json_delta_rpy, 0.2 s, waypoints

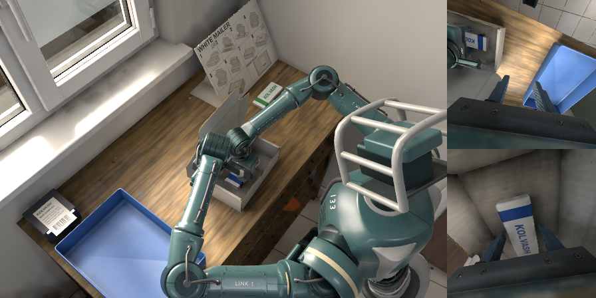R 454 -12 34, 3 -18 -98, 99 11 1, 68. L 422 198 227, 18 4 -98, -16 99 1, 50. Base. Camera 16 599 1185, 38 -45 -81, -76 -65 0

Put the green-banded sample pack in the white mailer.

{"right": {"position": {"x": 0.0, "y": -4.3, "z": 34.0}, "rotation": {"roll": 0.1, "pitch": 0.0, "yaw": 0.0}}, "base": {"forward": -0.1, "left": 0.1, "turn_left": 0.0}}
